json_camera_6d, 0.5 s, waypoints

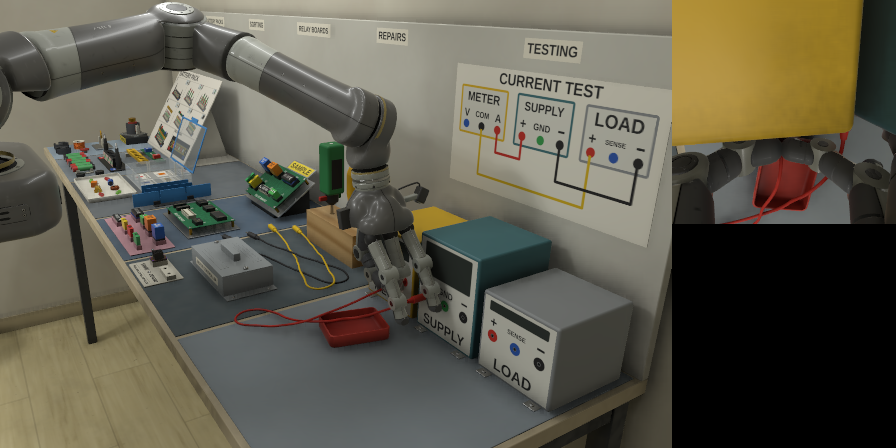R 83 105 1004, 15 94 30, 44 21 -87, 0, tips 0 -14 160, 30 94 177, 0 7 162, -30 94 177. Base. Camera 509, 0 -94 -35
{"arm": {"position": [0.083, 0.105, 1.004], "rotation": [0.886, -0.263, 0.382, 0.439, 0.212, -0.873], "gripper": 0.000, "thumb": [0.000, -0.014, 0.160], "index": [0.030, 0.094, 0.177], "middle": [0.000, 0.007, 0.162], "ring": [-0.030, 0.094, 0.177]}, "base": [0.000, 0.000, 0.000]}

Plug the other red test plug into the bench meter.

{"arm": {"position": [0.082, 0.104, 1.004], "rotation": [0.886, -0.268, 0.379, 0.438, 0.214, -0.873], "gripper": 0.011, "thumb": [0.000, -0.019, 0.159], "index": [0.030, 0.124, 0.158], "middle": [0.000, 0.017, 0.160], "ring": [-0.030, 0.122, 0.159]}, "base": [0.000, 0.000, 0.000]}
